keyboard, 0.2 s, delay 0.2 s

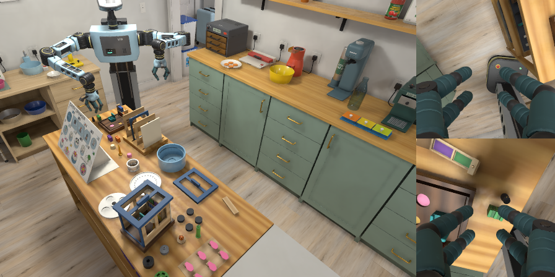R -721 987 1485, 0 100 0, -89 0 45, 30, tips 19 -23 131, 19 23 131, -19 23 131, -19 -23 131. L -292 821 1655, -1 100 0, -95 -1 -32, 33, tips 19 25 131, 19 -25 131, -19 -26 131, -19 26 131. Base. Camera 1100, 2 63 77, 100 -4 0

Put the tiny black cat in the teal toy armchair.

R> a6 f4 e2
